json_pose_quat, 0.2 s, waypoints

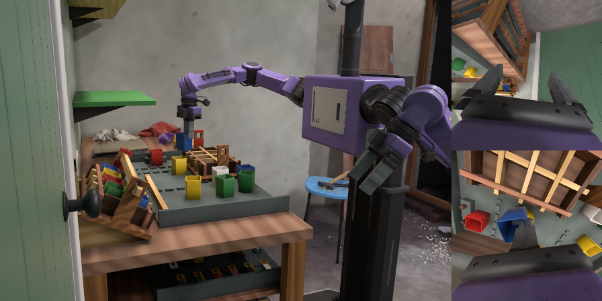R 522 -392 171, 3 -3 -100, -51 86 -4, 2. L 340 446 210, 52 -24 -82, 42 91 0, 94. Base. Camera 920 1124 470, -34 -91 -23, -94 35 1
{"right": {"position": [0.522, -0.392, 0.171], "rotation": [0.009, -0.264, 0.964, -0.016], "gripper": 0.002}, "left": {"position": [0.340, 0.446, 0.210], "rotation": [0.291, 0.207, 0.932, -0.065], "gripper": 0.094}, "base": [0.000, 0.000, 0.000]}

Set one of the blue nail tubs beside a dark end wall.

{"right": {"position": [0.499, -0.430, 0.172], "rotation": [0.003, -0.170, 0.985, -0.013], "gripper": 0.000}}
